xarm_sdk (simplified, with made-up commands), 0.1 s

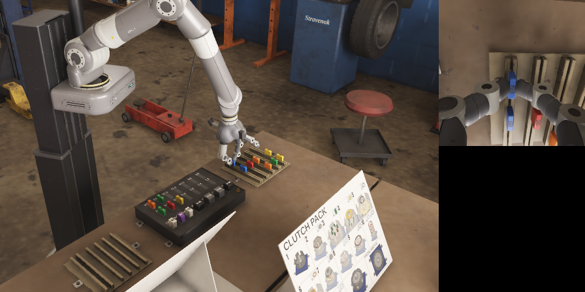R 561 104 49, 5 10 -99, 44 89 11, 3, tips 0 -14 175, 30 121 161, 0 12 177, -30 121 160. Base. Camera 878 -1318 983, -21 83 -52, 97 26 2
arm.set_servo_cartesian([561.0, 104.5, 49.0, 173.6, 0.3, 153.5])
arm.set_gripper_position(15)
arm.move_thumb(0.0, -13.7, 175.0)
arm.move_index(30.3, 120.6, 160.7)
arm.move_middle(0.0, 12.3, 177.0)
arm.move_ring(-30.3, 121.4, 159.6)
base.move(0.0, 0.0, 0.0)

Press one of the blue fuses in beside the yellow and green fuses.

arm.set_servo_cartesian([560.6, 104.0, 65.2, 173.6, 0.3, 153.5])
arm.set_gripper_position(0)
arm.move_thumb(0.0, 11.3, 162.0)
arm.move_index(30.3, 112.0, 166.8)
arm.move_middle(0.0, -25.7, 154.0)
arm.move_ring(-30.3, 113.5, 165.5)
